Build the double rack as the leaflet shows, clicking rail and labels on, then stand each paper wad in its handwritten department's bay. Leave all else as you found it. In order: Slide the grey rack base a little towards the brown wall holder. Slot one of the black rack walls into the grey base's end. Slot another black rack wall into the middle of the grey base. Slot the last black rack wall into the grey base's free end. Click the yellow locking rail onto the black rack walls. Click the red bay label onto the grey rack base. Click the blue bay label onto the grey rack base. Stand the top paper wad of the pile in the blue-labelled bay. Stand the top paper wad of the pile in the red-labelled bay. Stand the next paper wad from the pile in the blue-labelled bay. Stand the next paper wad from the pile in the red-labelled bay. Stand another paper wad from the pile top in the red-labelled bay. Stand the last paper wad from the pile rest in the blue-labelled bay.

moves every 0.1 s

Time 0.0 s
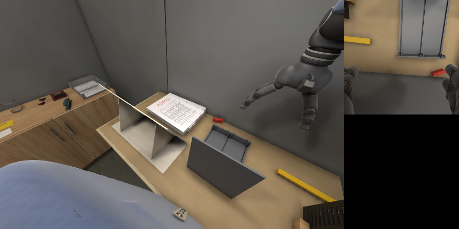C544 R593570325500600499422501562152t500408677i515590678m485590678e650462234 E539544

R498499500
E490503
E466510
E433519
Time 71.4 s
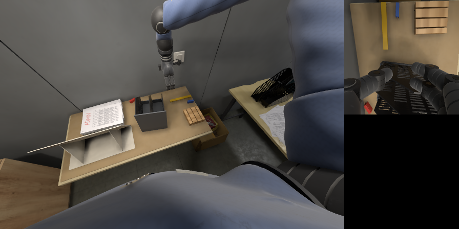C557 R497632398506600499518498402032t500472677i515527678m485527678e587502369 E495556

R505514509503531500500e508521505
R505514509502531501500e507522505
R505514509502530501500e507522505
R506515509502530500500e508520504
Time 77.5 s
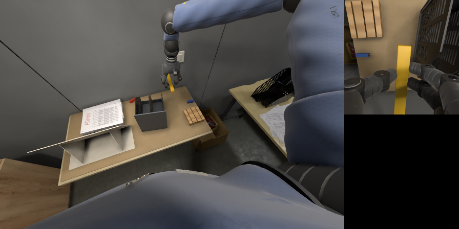C557 R500633399499600499404499474016t500482675i515520678m485520678e599513370 E495556

R485479471499472500500
R485480468500471500500
R485482469500471501500e493484497
R484485469499470501500e492486498
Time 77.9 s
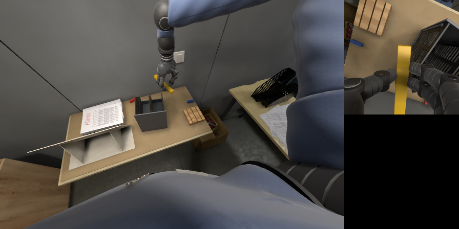C557 R495625386499600498424498435016t500482675i515520678m485520678e595505368 E495556

R484488468499470501500e490487498
R484494469500471501500
R485500469500471501500
R485505469499471501500
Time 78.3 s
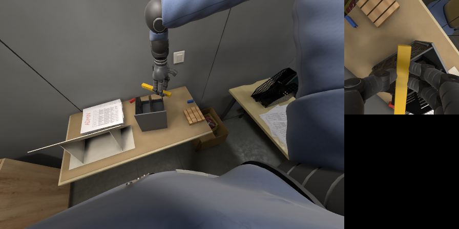C556 R488623373499600498462498408016t500482675i515520678m485520678e590500368 E495556

R485510470499471501500
R485514470500471501500e483504505
R486516471500472501500e482504505
R489513478500480501500
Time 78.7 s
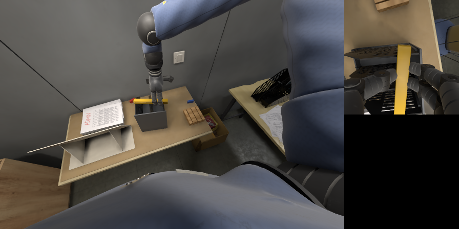C556 R482629360500600497506497400016t500482675i515520678m485520678e581501370 E495556

R492508485500487501500
R497503493
R499500497499499500500
hold
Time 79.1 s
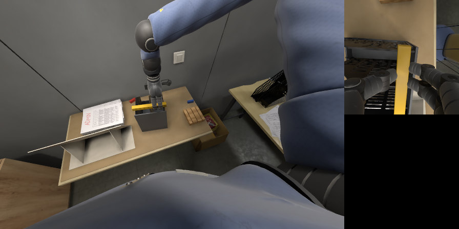C556 R481632357499600496517496402016t500482675i515520678m485520678e579502371 E495556

R499498499500500500500
R499498498
R500500491500500502500
R503503485499500504500
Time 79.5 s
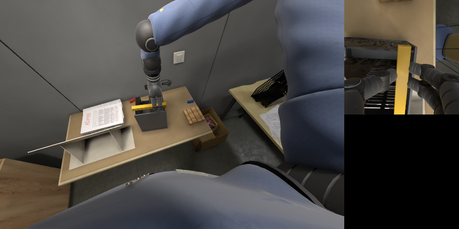C556 R481632355498600496518496402016t500482675i515520678m485520678e580503371 E495556

R505504484499500504500t500531484i500471487m500471486
R504503486499500503500
R501505491
R498508497
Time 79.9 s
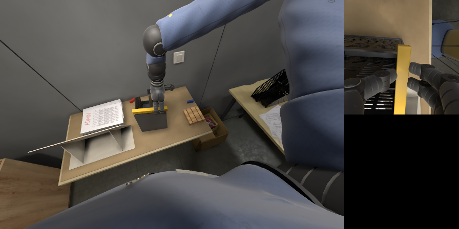C556 R482634350494600495518496402016t500482675i515520678m485519678e585506372 E495556

R495506500
R493501502
R495500501
R497501499
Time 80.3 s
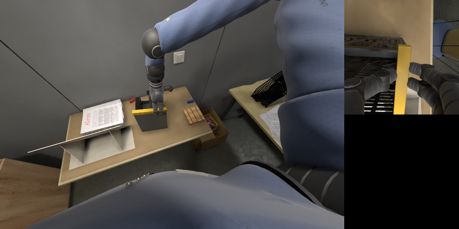C556 R481636351494600494518495402016t500482675i515520678m485519678e583508372 E495556

R497501498501499498500e493498501
R497501498501499497500e488494500
R496501499501500496500e488497501
R497501499501500496500e489500502
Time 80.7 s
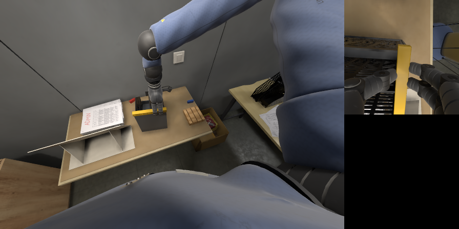C556 R481637351499600495518496402016t500482675i515520678m485520678e578506373 E495556

R498501498e494500501
R500501499500500499500
R500500499
hold
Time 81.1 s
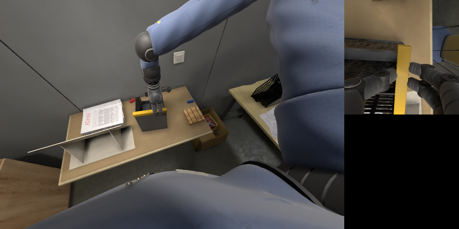C556 R481638351501600495518495402016t500482675i515520678m485519678e575506373 E495556

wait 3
R499499499
R499500499
hold
R499499499
hold
R499499499
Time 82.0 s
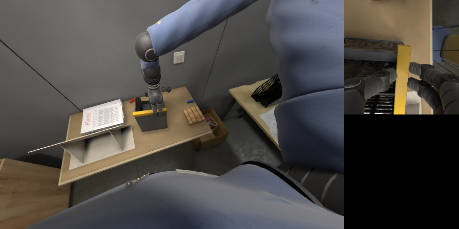C556 R481638351501600495518495402016t500482675i515520678m485519678e576506373 E495556

R499502499
R499504499
R499506499
R499509499
